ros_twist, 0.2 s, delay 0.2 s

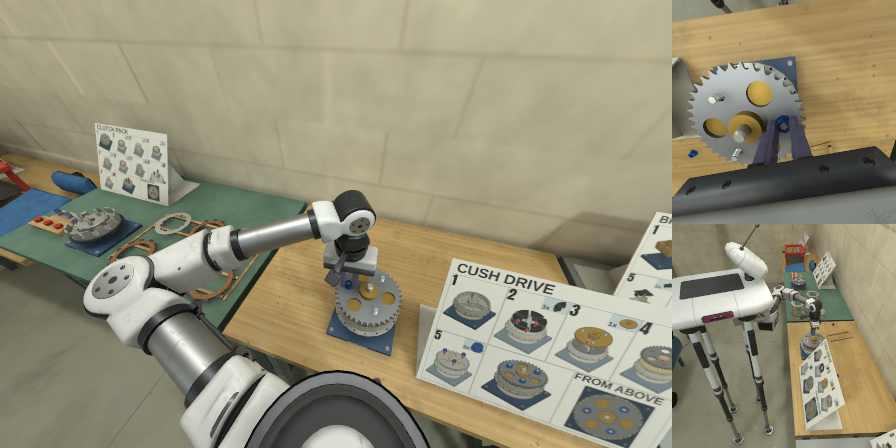R 561 -26 986, 0 0 -100, 20 98 0, 16. Base. Camera 253 1 1468, 73 1 -68, 1 -100 0

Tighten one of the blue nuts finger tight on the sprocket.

twist: {linear: {x: -0.004, y: 0.001, z: 0.000}, angular: {x: 0.00, y: 0.00, z: -0.17}}
gripper: {position: 0.031}
cmd_vel: {linear: {x: 0.000, y: 0.000}, angular: {z: 0.00}}
